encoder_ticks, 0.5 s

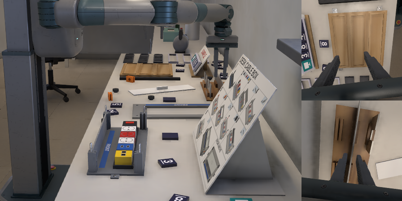R joints 92 13 -96 62 -85 86 138, 742 -65 79, 0 0 -100, -100 -2 0, 26. L joints 124 65 -116 130 -76 85 -23, 445 340 177, 0 0 -100, -99 -11 0, 70. Torso joints 596. Base. Camera 510 -2032 533, -3 96 -28, 100 3 0
3096,2191,951,2756,1076,3023,3621,26,3463,2789,728,3524,1184,3021,1787,70,596,0,0,2048

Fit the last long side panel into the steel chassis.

3057,2182,938,2746,1053,2984,3622,26,3463,2789,728,3525,1185,3020,1787,70,596,0,0,2048
